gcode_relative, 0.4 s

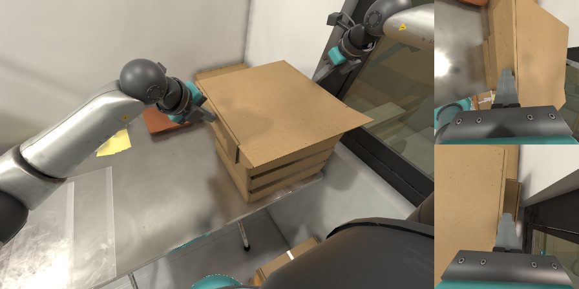R 431 -531 341, 44 -9 -89, -1 -100 9, 0. L 427 -175 329, 26 -59 -76, 2 -78 62, 0. Camera 80 -32 669, 58 -27 -77, -42 -91 0

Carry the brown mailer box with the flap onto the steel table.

T1 G91 G1 X1.0 Y24.2 Z0.0
T2 G91 G1 X0.3 Y20.6 Z0.8
